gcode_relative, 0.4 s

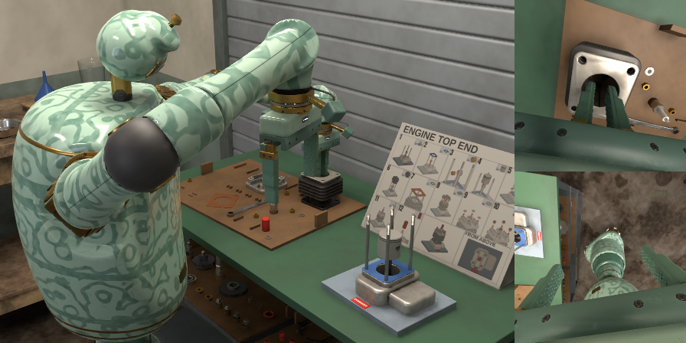R 400 -231 417, 0 0 -100, -44 -90 0, 110. L 425 571 105, 0 -1 -100, -65 -76 1, 17. Base. Camera 470 -1203 833, -12 92 -38, 99 12 -3

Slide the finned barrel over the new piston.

T2 G91 G1 X0.2 Y-0.3 Z-1.5 A-0.3 B-0.4 C-0.5 S37.6
